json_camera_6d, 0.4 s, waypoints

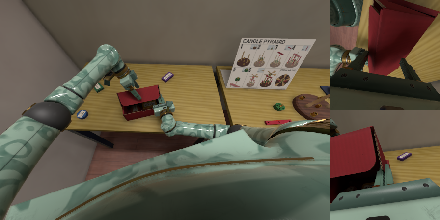R -32 -81 654, -27 -78 57, 96 -24 12, 2. L -148 -100 600, 36 54 76, -25 -73 64, 88. Base. Camera 1417, 0 -49 -87
{"right": {"position": [-0.032, -0.081, 0.654], "rotation": [-0.041, -0.579, -0.814, 0.963, -0.241, 0.123], "gripper": 0.002}, "left": {"position": [-0.148, -0.100, 0.600], "rotation": [-0.900, 0.419, 0.122, -0.253, -0.729, 0.636], "gripper": 0.088}, "base": [0.000, 0.000, 0.000]}

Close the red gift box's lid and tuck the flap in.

{"right": {"position": [-0.032, -0.081, 0.653], "rotation": [-0.037, -0.577, -0.816, 0.962, -0.240, 0.127], "gripper": 0.000}, "left": {"position": [-0.149, -0.102, 0.609], "rotation": [-0.909, 0.392, 0.141, -0.256, -0.792, 0.555], "gripper": 0.073}, "base": [0.000, 0.000, 0.000]}
